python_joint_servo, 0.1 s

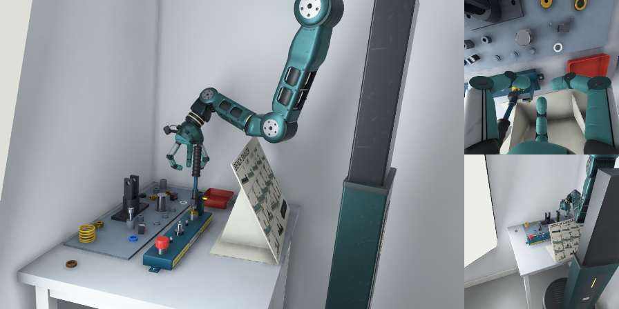R joints 11 8 99 37 -90 118, 454 -4 153, -1 1 -100, -54 -84 -1, 37, tips 0 -29 137, 22 13 136, -22 13 136. Torso joints 839. Base. Camera -220 1159 563, 39 -88 -25, -90 -42 8
arm.servo_j([0.195, 0.143, 1.724, 0.653, -1.574, 2.054])
arm.gripper.move(0.037)
arm.move_thumb(0.000, -0.029, 0.137)
arm.move_index(0.022, 0.013, 0.136)
arm.move_middle(-0.022, 0.013, 0.136)
torso.move(0.839)
base.move(0.000, 0.000, 0.000)

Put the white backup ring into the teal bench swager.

arm.servo_j([0.214, 0.157, 1.654, 0.659, -1.524, 2.015])
arm.gripper.move(0.036)
arm.move_thumb(0.000, -0.026, 0.136)
arm.move_index(0.022, 0.014, 0.136)
arm.move_middle(-0.022, 0.014, 0.136)
